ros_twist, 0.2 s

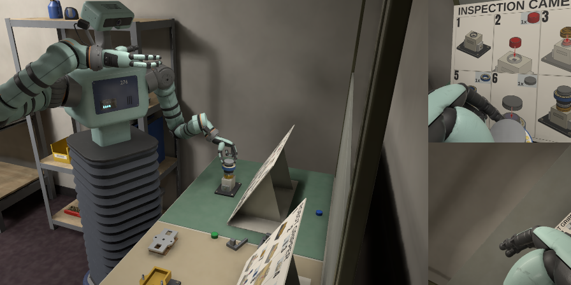R 492 -92 1462, -10 99 5, 97 11 -22, 81, tips 13 -10 103, 18 89 104, 3 90 105. L 400 312 983, 54 -29 -79, -44 -90 3, 24, tips 13 -13 105, 12 -61 106, 5 -37 55. Base. Camera 1325 -565 1589, -70 60 -38, 65 76 0

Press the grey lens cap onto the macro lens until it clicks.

right_twist: {linear: {x: 0.000, y: 0.000, z: 0.000}, angular: {x: 0.00, y: 0.00, z: 0.00}}
right_gripper: {position: 0.081}
right_thumb: {thumb_x: 0.000, thumb_y: 0.000, thumb_z: 0.000}
right_index: {index_x: 0.000, index_y: 0.000, index_z: 0.000}
right_middle: {middle_x: 0.000, middle_y: 0.000, middle_z: 0.000}
left_twist: {linear: {x: 0.000, y: 0.000, z: 0.000}, angular: {x: 0.00, y: 0.00, z: 0.00}}
left_gripper: {position: 0.009}
left_thumb: {thumb_x: 0.000, thumb_y: 0.000, thumb_z: 0.000}
left_index: {index_x: 0.000, index_y: 0.000, index_z: 0.000}
left_middle: {middle_x: 0.000, middle_y: 0.000, middle_z: 0.000}
cmd_vel: {linear: {x: 0.000, y: 0.000}, angular: {z: 0.00}}
